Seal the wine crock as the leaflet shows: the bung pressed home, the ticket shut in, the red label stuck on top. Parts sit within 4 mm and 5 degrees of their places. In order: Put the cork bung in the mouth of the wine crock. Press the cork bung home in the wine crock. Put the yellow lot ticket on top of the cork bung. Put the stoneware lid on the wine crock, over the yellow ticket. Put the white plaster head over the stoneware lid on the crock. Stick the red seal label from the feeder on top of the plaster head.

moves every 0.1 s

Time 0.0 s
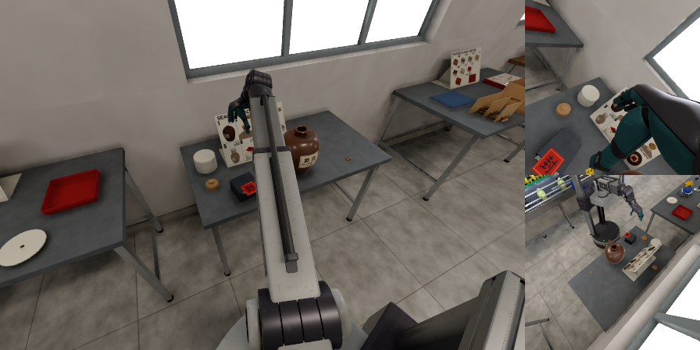C545 R475623450500600500433499575093t515490622i521603619m504605623r487605619l472601598e500581408 E458545

R499500501
B500497500
B501490500
R501501501 B503480500
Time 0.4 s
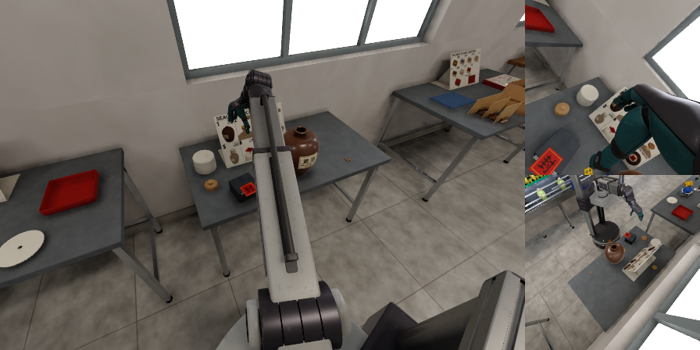C545 R473622444500600501433499575093t515490622i521603619m504605623r487605619l472601598e498581402 E458545

B505470500
B506461500
B506453500
B507447500
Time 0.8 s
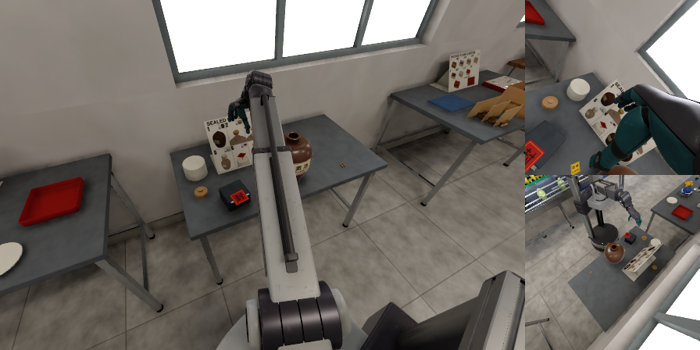C545 R480621449500600501434499575093t515490622i521603619m504605623r487605619l472601598e503579405 E458545

B508442500
B509438500
B509435501
B509435501
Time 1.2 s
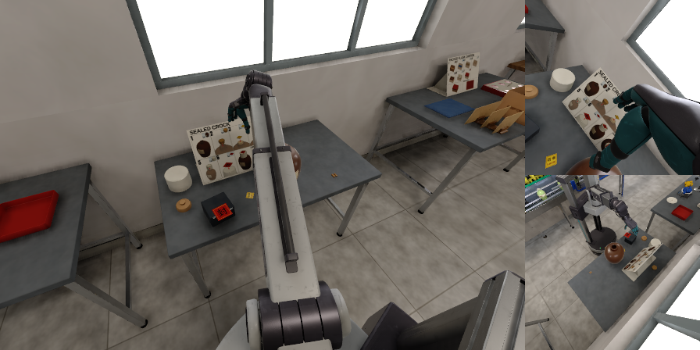C545 R476623449500600501433499575093t515490622i521603619m504605623r487605619l472601598e499581404 E458545

B509436500
B509438500
B508443500
B507449500
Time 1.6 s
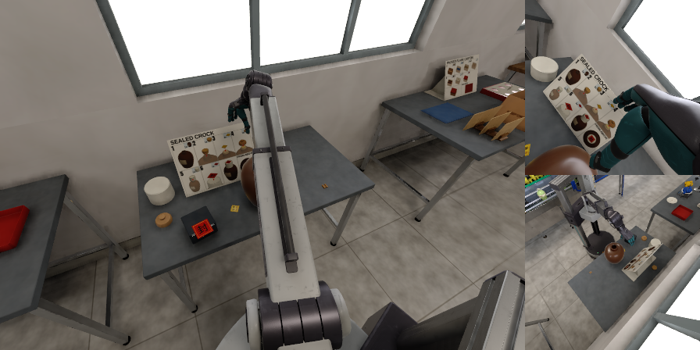C544 R477621450500600500434499575093t515490622i521603619m504605623r487605619l472601598e500578405 E458545

B506456500
B505465500
B504473500
B502483500
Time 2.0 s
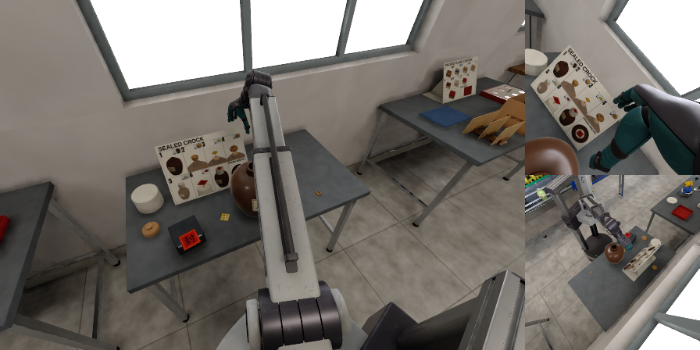C545 R474621444500600500433499574093t515490622i521603619m504605623r487605619l472601598e498579401 E458545

hold
hold
hold
hold
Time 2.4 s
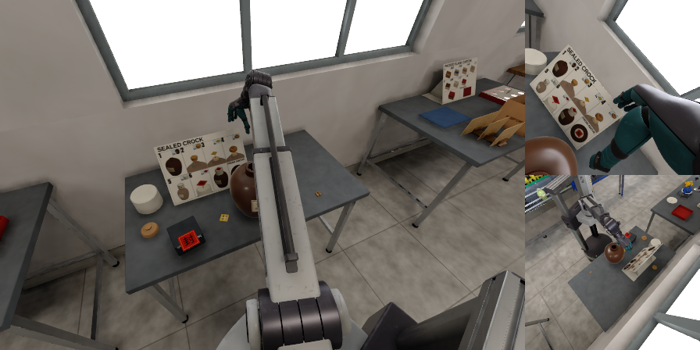C545 R474625447500600501433499574093t515490622i521603619m504605623r487605619l472601598e500583405 E458545

hold
hold
hold
R502500512499505499500
R506500525497511499500
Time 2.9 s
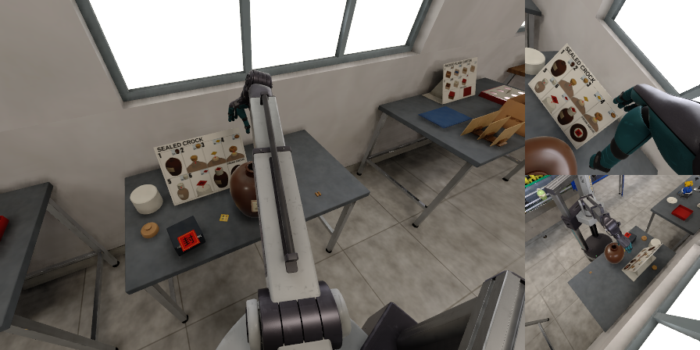C545 R475625449500600500435500576093t515490622i521603619m504605623r487605619l472601598e499583407 E458545

R508499534496515498500
R509499538495517497500
R509499539495518498500
R509499539496518498500
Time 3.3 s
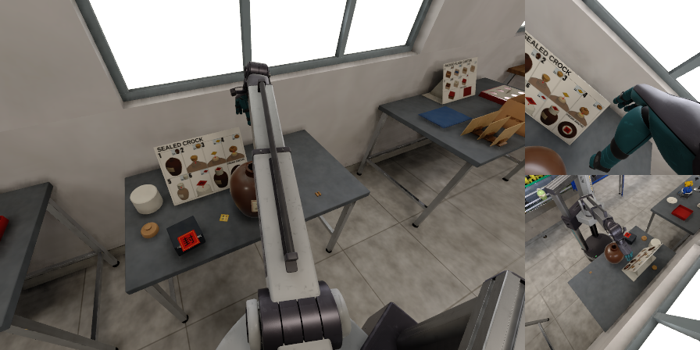C545 R479625464502600492456508590093t515490622i521603619m504605623r487605619l472602598e497580422 E458545

R510499539496518497500
R510499539496517497500
R508500535497515497500
R506500528497513498500
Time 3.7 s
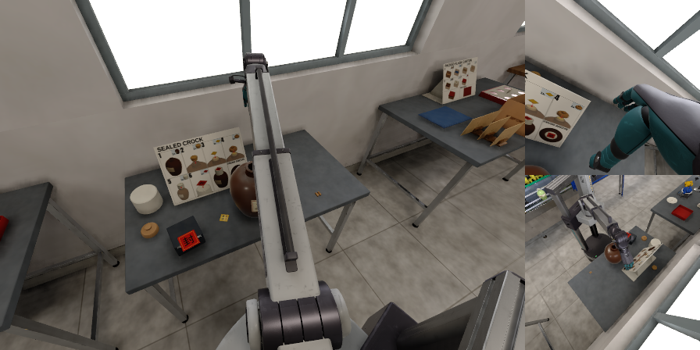C545 R483624481502599484481516597093t515490622i521603619m504605623r487605619l472602598e495578439 E458545

R503500515499508499500
hold
hold
R499499500
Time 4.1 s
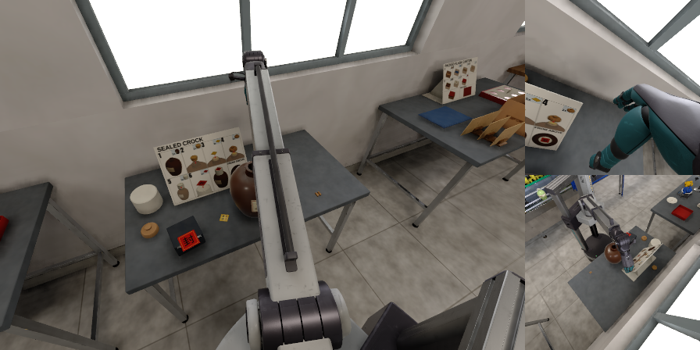C545 R484624485502599483488517598093t515490622i521603619m504605623r487605619l472602598e494578442 E458545

hold
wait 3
Ri501500500r500493502l500499501
Ri502500500m501500500r500469502l501484506
Rm502500500r502440484l505455503
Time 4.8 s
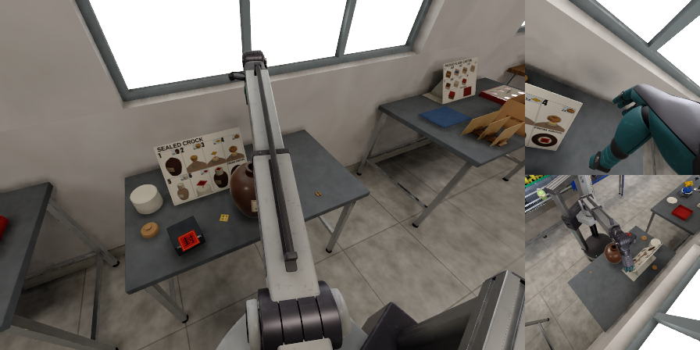C545 R484624485502599483488517598093t515490622i523603619m505605623r488583623l472591603e494577442 E458545

Rr503439461l508440484
Ri501500500r501461458l507454470
Rr501488476l505477474
Rr501498493l503493485
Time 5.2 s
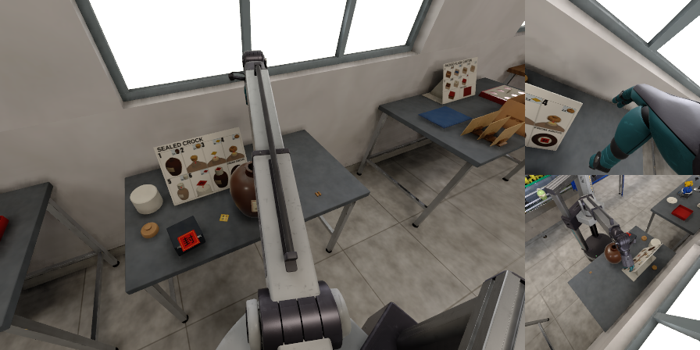C545 R484624485502599483488517598093t515490622i524603619m506605623r491532581l480534577e494577442 E458545

Rr501499497l503497493
R490503494503500497500t500504500i500497501m500497500l502499495
R473509484508499493500t500507500i500494502m500493500
R461513477512499490500t500510500i500492503m500490500
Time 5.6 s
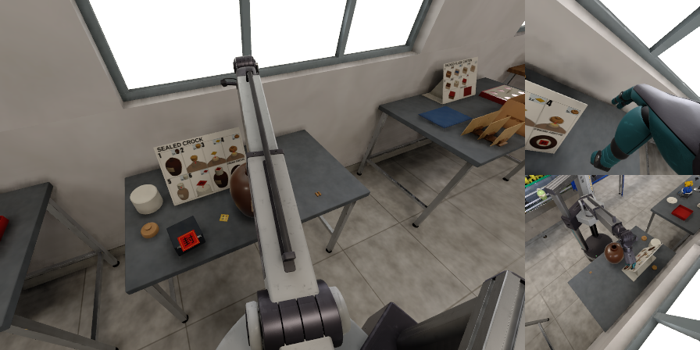C545 R477627480509599491488510599089t515496622i524599621m506600623r491531579l481532571e487580436 E458545

R457514475513499487500t500510500i500492502m500489500
R458515476511500485500t500505500i500496501m500495500
R459515477510500484500t500504500i500496501m500495500
R460514478509501484500t500501500i500496501m501500500
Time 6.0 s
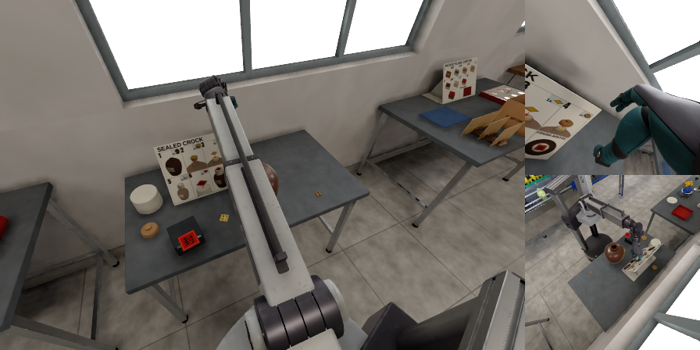C545 R459633470531595509488495599074t515503622i524592622m506591623r491531579l481532571e464590418 E458545

R461514479507502483500t500507500i500493501m500496500r500500498l501500499
R462514480505502482500t500499500i500499500m500499500r500500499l501500500
R463514481504503482500t500502500i500499500m500498500
R465513482503504482500t500499500i500502500m500501500
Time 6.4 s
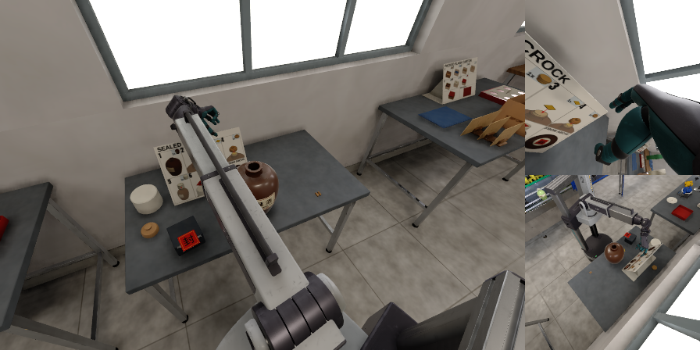C545 R444639461556582514490489599069t515506622i524589623m506590623r492531578l482532571e439601407 E458545

R466513483501504482500
R467513483500504483500
R468513484499504483500
R477509489499504487500
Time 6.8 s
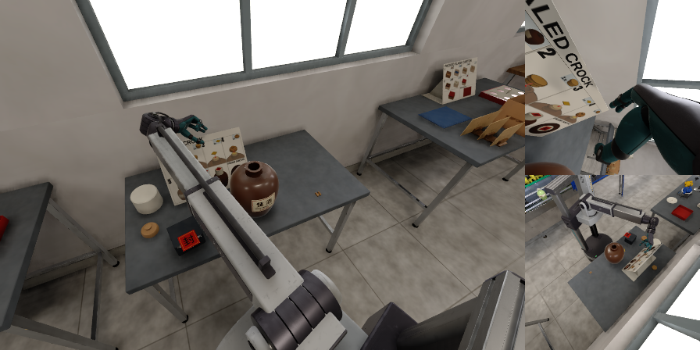C545 R430644453576565511494491599070t515505622i524590623m506591623r492531578l482532571e416612402 E458545

R490504496499502494500
hold
hold
R500500500
hold
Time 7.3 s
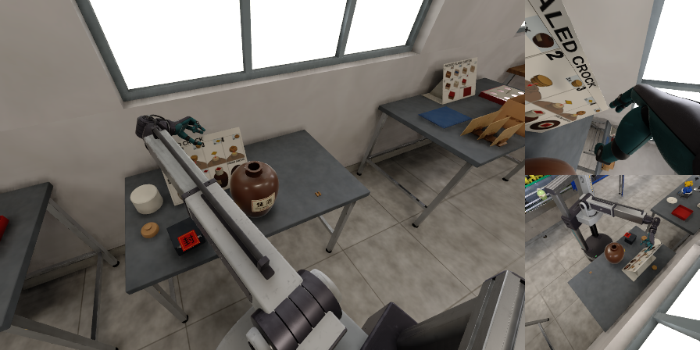C545 R429644453578562509495491599070t515505622i524590623m506591623r492531578l482532571e411614402 E458545

hold
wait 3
R501500502
hold
hold
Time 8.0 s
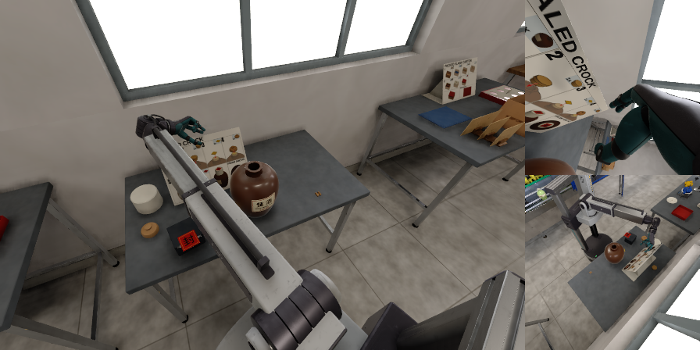C545 R429644453577563509495492599070t515505622i524590623m506591623r492531578l482532571e411614402 E458545

hold
B502501500
B509506500
B518514500
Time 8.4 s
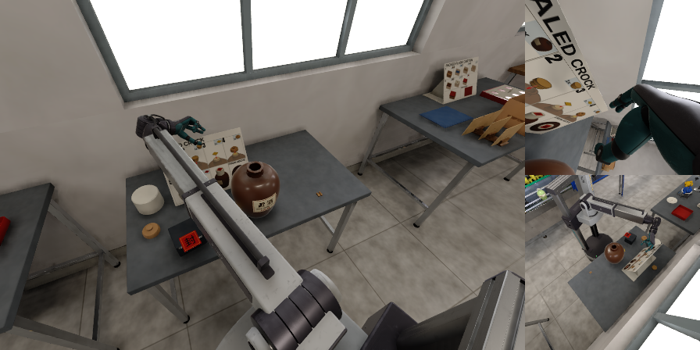C544 R426639454577563508496491600070t515505622i524590623m506591623r492531578l482532571e408610403 E458545

R497502501 B526521500
B533527500
B540532499
B545536499
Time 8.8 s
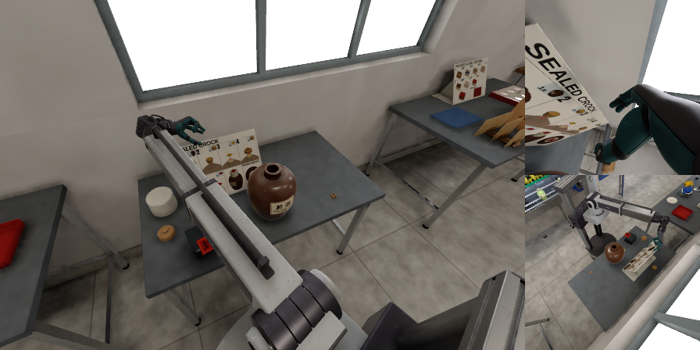C545 R426638456577563510494491599070t515505622i524590623m506591623r492531578l482532571e411608404 E458545

B548538500
B549539500
B549539499
B546537499
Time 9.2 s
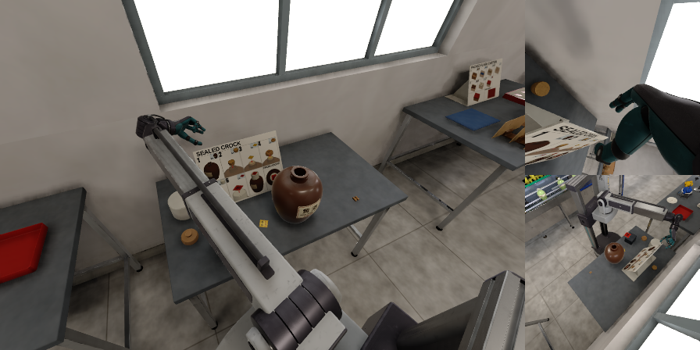C545 R424639452577562509495491599070t515505622i524590623m506591623r492531578l482532571e409609400 E458545

B542534500
B537529500
B529523499
B520516499
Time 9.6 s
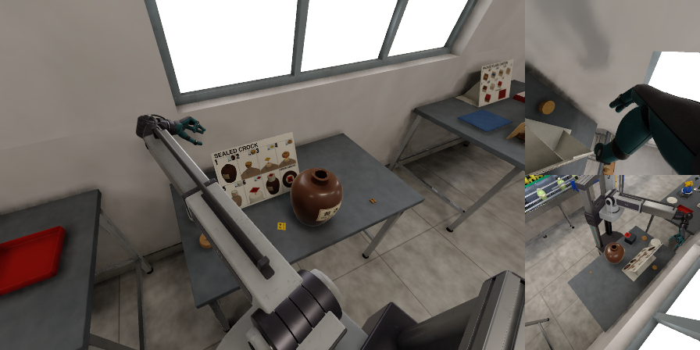C545 R428640454578562509495492600070t515505622i524590623m506591623r492531578l482532571e412610402 E458545

B512509500
hold
hold
hold
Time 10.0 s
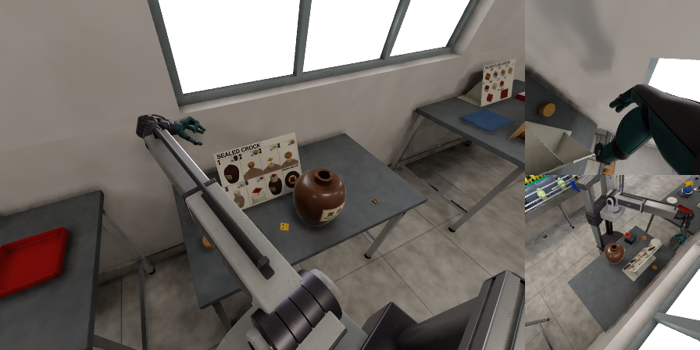C545 R427642450577563510494492599070t515505622i524590623m506591623r492531578l482532571e410612399 E458545

hold
hold
hold
R504517504
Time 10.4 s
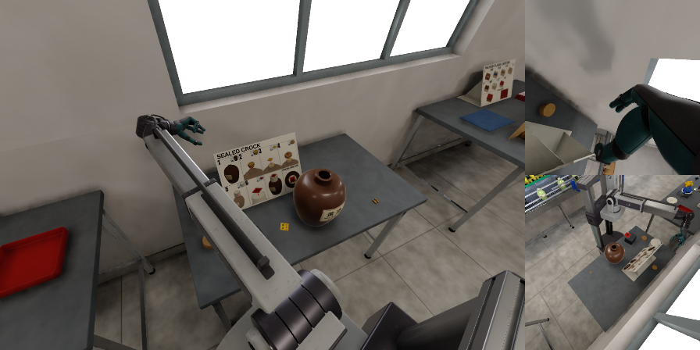C545 R427643450577563510494491599070t515505622i524590623m506591623r492531578l482532571e410612399 E458545

R507535508499500500500
R509544511
R509547511499500499500
R510549511
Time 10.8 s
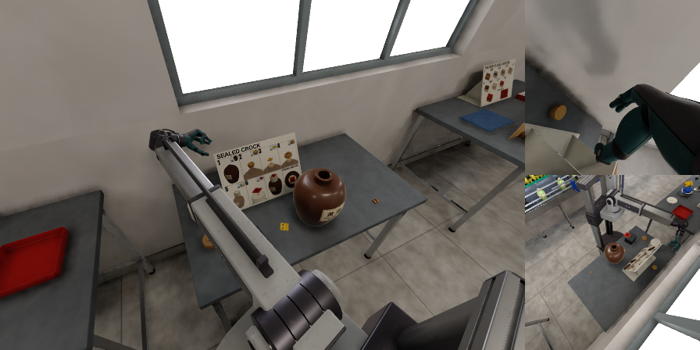C545 R431663454578562509494493600070t515505622i524590623m506591623r492531578l482532571e412628403 E458545

R510549511
R510548511499499500500m500499500
R511547511
R512543512499500500500
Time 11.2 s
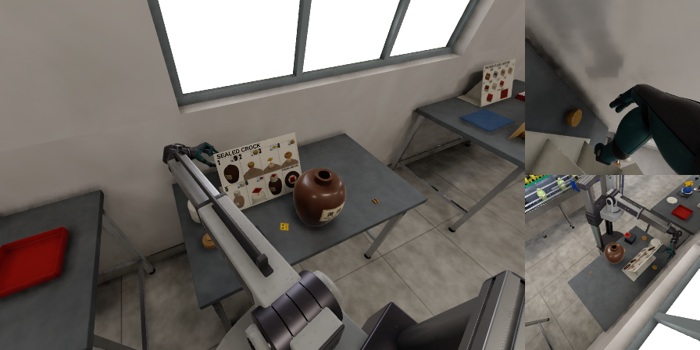C545 R436685459579561508494494600070t515505622i524590623m506590623r492531578l482532571e416647407 E458545

R514539512
R514533511
R514528510
R515525511
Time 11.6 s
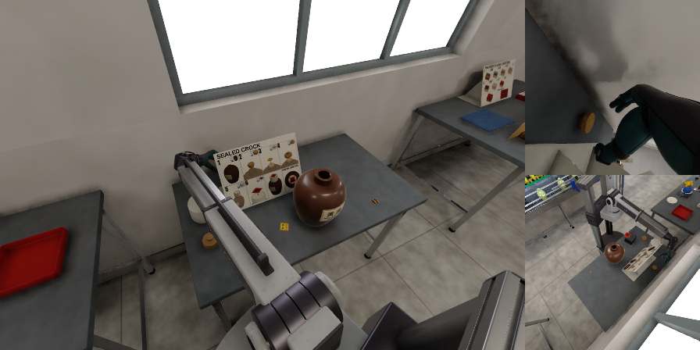C545 R442699464579561508494495600070t515505622i524590623m506590623r492531578l482532571e421660412 E458545

R516524511
R517523511
R517522511
R516521511
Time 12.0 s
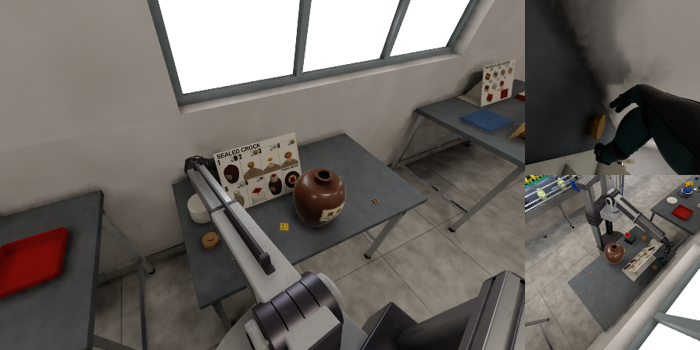C545 R450710469579561508494495600070t515505622i524590623m506590623r492531578l482532571e427670417 E458545

R513518509
R507511505
hold
hold
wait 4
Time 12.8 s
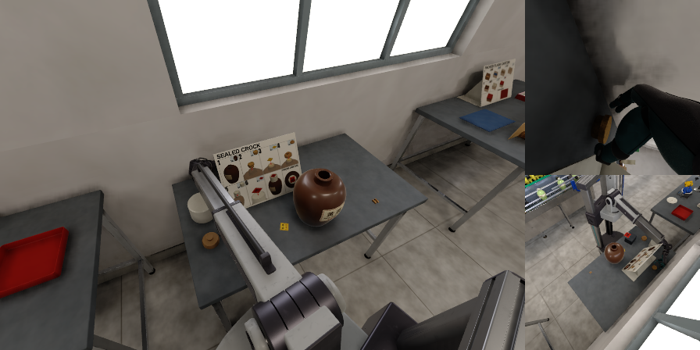C545 R452714471579561508494495600070t515505622i524590623m506590623r492531578l482532571e430674419 E458545

hold
hold
R499500500
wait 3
R506502502
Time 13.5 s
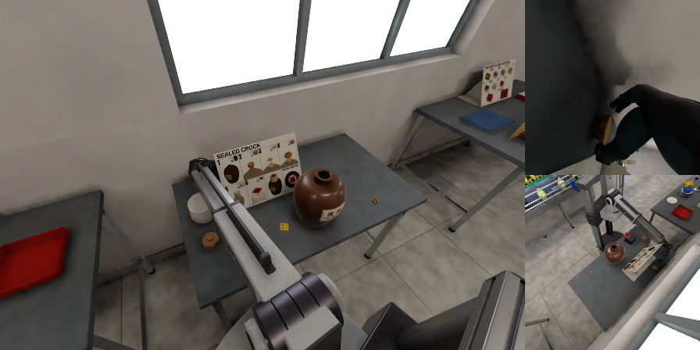C545 R452714471579561508494495600070t515505622i524590623m506590623r492531578l482532571e430674419 E458545

R511505504
R513505504
R512504503
R512503502
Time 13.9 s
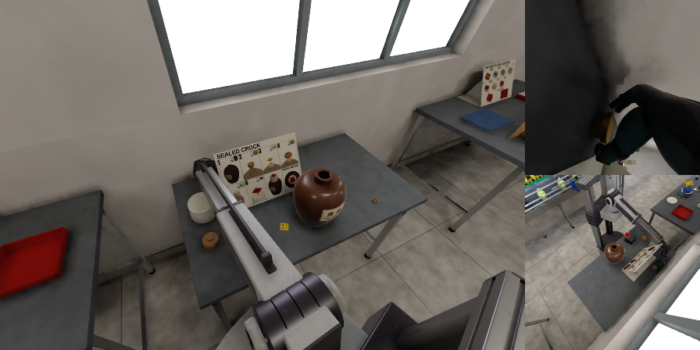C545 R457716473579561508494495600070t515505622i524590623m506590623r492531578l482532571e434676420 E458545

R511503502
R506502501
hold
hold
R500500500
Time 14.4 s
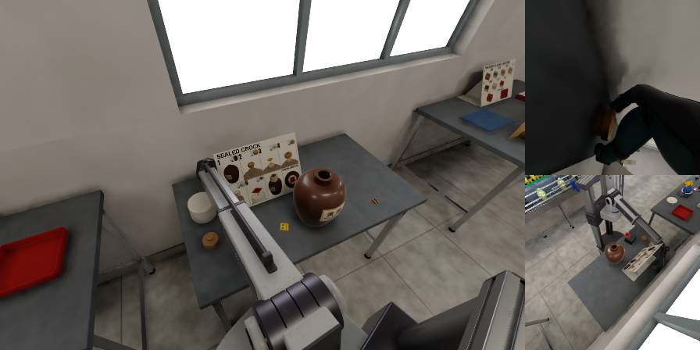C545 R460716473579561508494495600070t515505622i524590623m506590623r492531578l482532571e437677421 E458545

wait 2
Rt500504500i500498500m500497500
Rt500507500i500494500m500493500
Rt500510500i500491500m500490500
Rt500509500i500490500m500489500
Rt500507500i500490500m500493500
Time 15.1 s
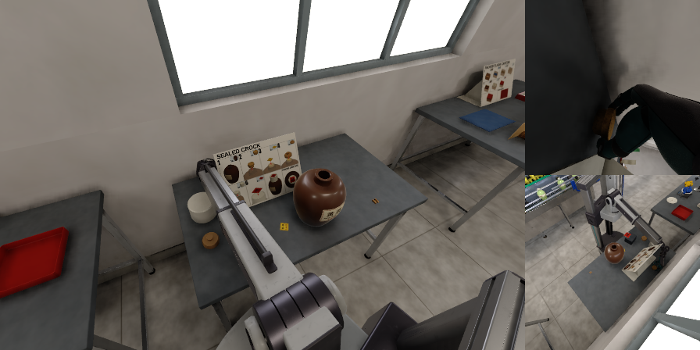C545 R460716473579561508494495600052t515514622i524581623m506580623r492531578l482532571e437677421 E458545

Rt500495500i500499500m500499500
Rt501504499i499497500m500497499r500500498l501500499
Rt501515497i499494500m500494498r500499496l501499496
Rt501521496i499492499m500491497r500499496l502499496
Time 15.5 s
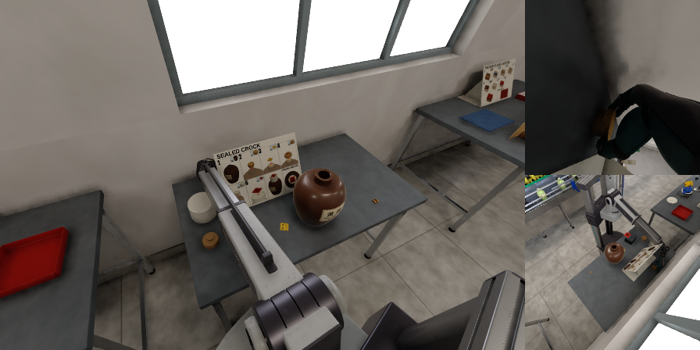C545 R460716473579561508494495600051t515513622i524579623m506578623r492531576l482532569e437677421 E458545

Rt501518497i499491500m500491498r500499496l502499496
Rt501520496i499487499m500486497r500499496l502500496
Rr500499496l501499496
Rr500499496l501499496
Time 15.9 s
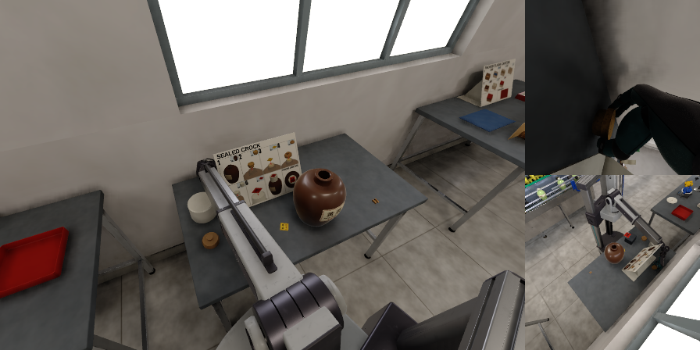C545 R460716473579561508494495600049t515514622i524579623m506577623r492530572l483531563e437676421 E458545

Rr500499496l501500496
Rm500488498r500499496l501500497
R499496500r500499496l500500498
R496490499t501521495m500488497r500500496l500500498
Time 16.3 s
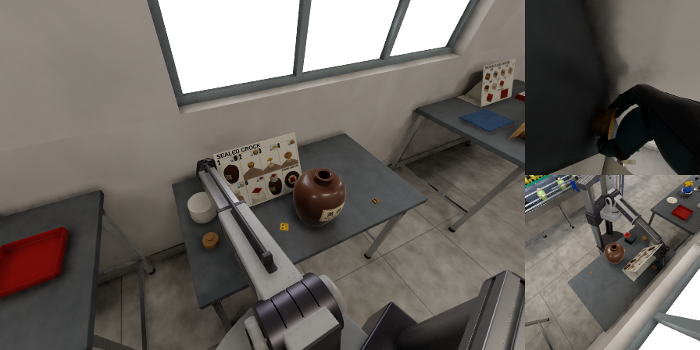C545 R460716473579561508494495600049t515514622i524578623m506577623r492528568l483530559e437676421 E458545

R489485496
R480480492
R477474490r500500497
R480468491
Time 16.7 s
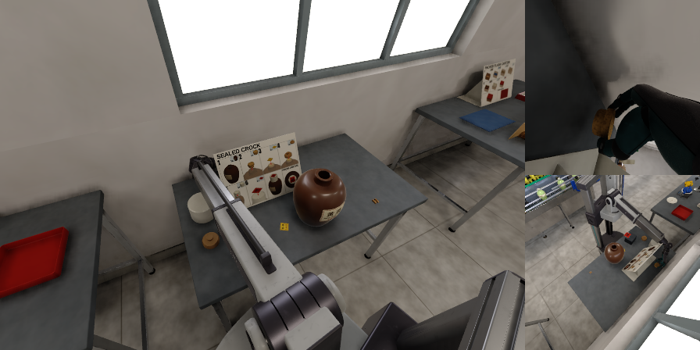C545 R452707470579561508494495600049t515514622i524578623m506577623r492529565l483530557e431668417 E458545

R486461494
R491455496
R494450497
R496448497
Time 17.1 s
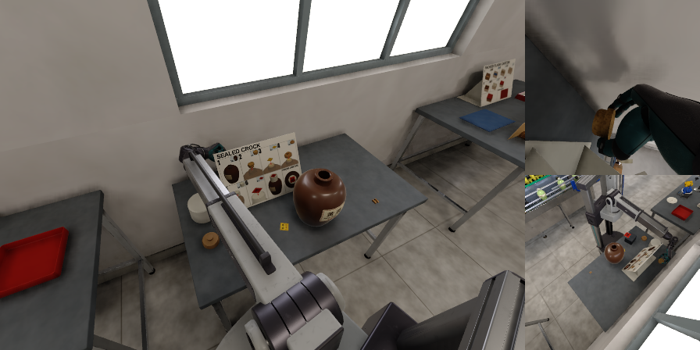C545 R448687467578562508494495600049t515514622i524578623m506577623r492528564l483530557e427651415 E458545

R497448497
R497448498
R497448498
R497448498
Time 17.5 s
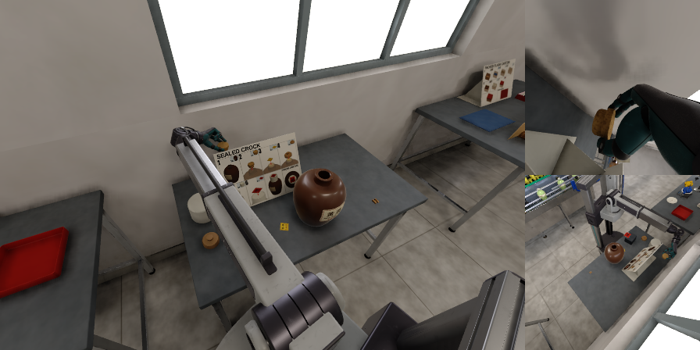C545 R446663466578562508494495600049t515514622i524578623m506577623r492528564l483530557e426630414 E458545

R498450497
R501454495
R506460492
R511467489
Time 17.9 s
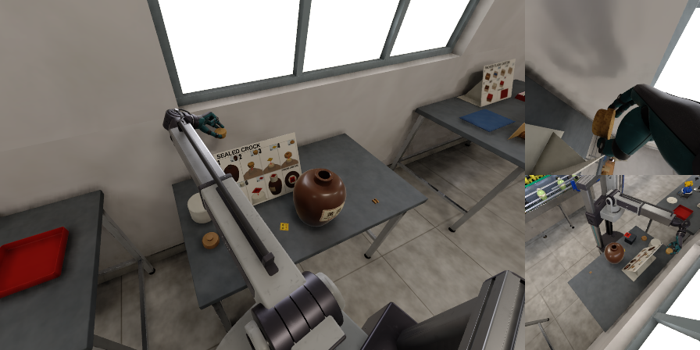C545 R447643463578562508494495600049t515514622i524578623m506577623r492528564l483530557e427612411 E458545

R518475486
R524482483
R530489479
R536496476
